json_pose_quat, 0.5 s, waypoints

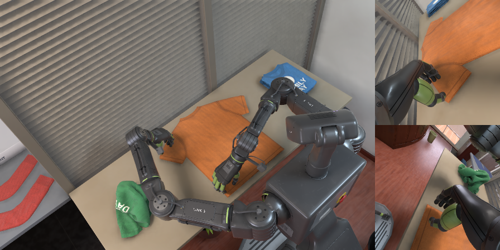R 267 145 44, -1 0 -100, 8 100 0, 36, tips 15 21 124, 21 72 126, 4 73 125, -12 73 122, -27 75 109. L 584 220 49, 1 0 -100, -18 98 0, 36, tips 15 -21 124, 21 -73 125, 4 -73 125, -12 -74 122, -28 -75 109. Base. Camera -206 561 1290, 52 -31 -79, -63 -77 -12
{"right": {"position": [0.267, 0.145, 0.044], "rotation": [0.005, -0.040, -0.999, 0.000], "gripper": 0.036, "thumb": [0.015, 0.021, 0.124], "index": [0.021, 0.072, 0.126], "middle": [0.004, 0.073, 0.125], "ring": [-0.012, 0.073, 0.122], "little": [-0.027, 0.075, 0.109]}, "left": {"position": [0.584, 0.220, 0.049], "rotation": [0.003, -0.091, 0.996, 0.001], "gripper": 0.036, "thumb": [0.015, -0.021, 0.124], "index": [0.021, -0.073, 0.125], "middle": [0.004, -0.073, 0.125], "ring": [-0.012, -0.074, 0.122], "little": [-0.028, -0.075, 0.109]}, "base": [0.000, 0.000, 0.000]}

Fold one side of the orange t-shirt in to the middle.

{"right": {"position": [0.268, 0.145, 0.019], "gripper": 0.037}, "left": {"position": [0.584, 0.220, 0.024], "rotation": [0.003, -0.091, 0.996, 0.002], "gripper": 0.037, "ring": [-0.012, -0.073, 0.122], "little": [-0.027, -0.075, 0.109]}}
